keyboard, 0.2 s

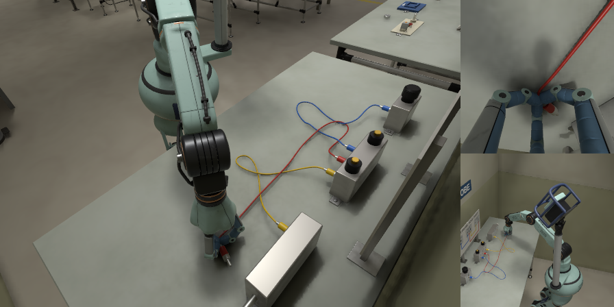R -65 571 283, 0 98 -18, 75 -12 -65, 0, tips 0 1 130, 8 6 129, -8 4 130. Camera 1430, -5 71 71, 100 6 0

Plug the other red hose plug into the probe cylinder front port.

> z7 thumb 0 -5 7 index 5 3 10 middle -6 3 10
